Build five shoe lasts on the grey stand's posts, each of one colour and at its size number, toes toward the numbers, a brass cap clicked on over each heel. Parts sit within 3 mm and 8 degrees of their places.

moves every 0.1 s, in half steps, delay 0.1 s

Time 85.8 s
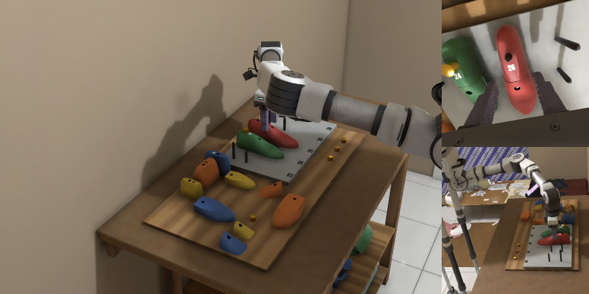C533 R526715607500600499552501586049e529643519

R572492458505500507500
R584506448505500507500
R587512448505500507500
R588518446505500507500
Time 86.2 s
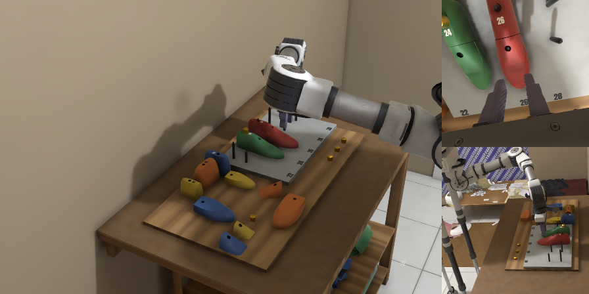C533 R540712599494600502551501586026e528637511

R588520446505500507500
R584522448506500506500
R579524453506500506500
R562524463
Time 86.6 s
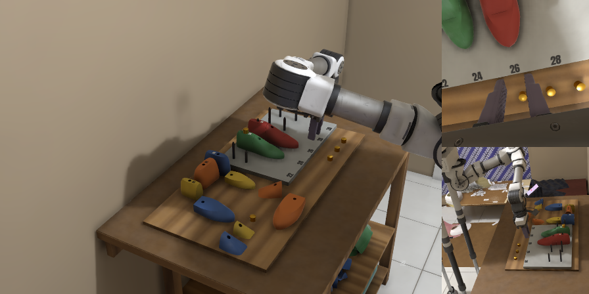C533 R559716588488599507551500586026e528632507

R541522475501502503500
R520514488
R506504497500500500500
hold
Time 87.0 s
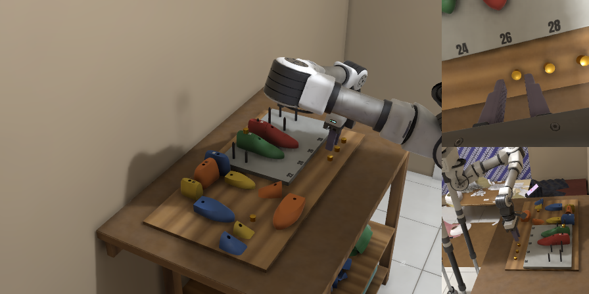C533 R568720582485599509552500585026e529632508

hold
R498512499
R498526499
R499536502
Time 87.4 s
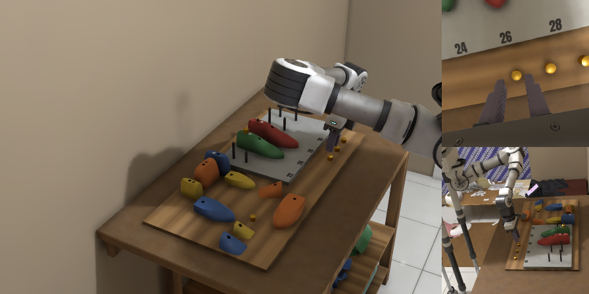C533 R568722582486599508552500586026e528632508

R499542502
R500536500
R500526500
R500512500
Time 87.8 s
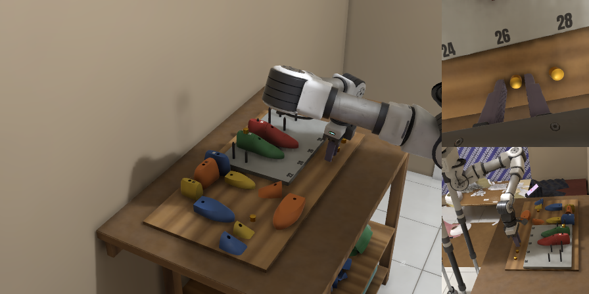C533 R568730582486599508552500586026e528637510

hold
hold
R500500500500500500480
hold
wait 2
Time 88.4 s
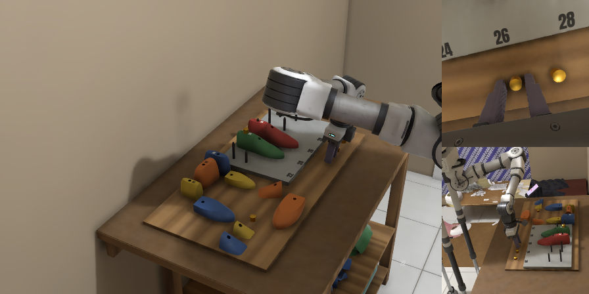C533 R568731582486599509552500586026e528638511

hold
hold
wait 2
R496478503
R487456507
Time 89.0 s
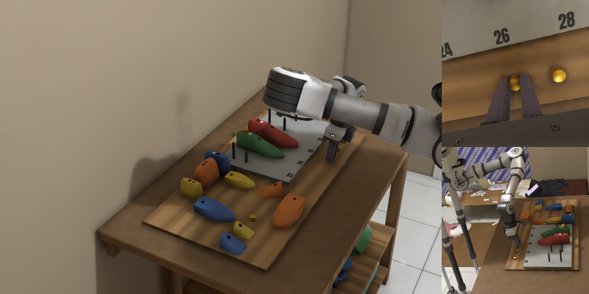C533 R568731582486599509552500586015e528638511

R465444522
R441440536
R425444545
R419452551
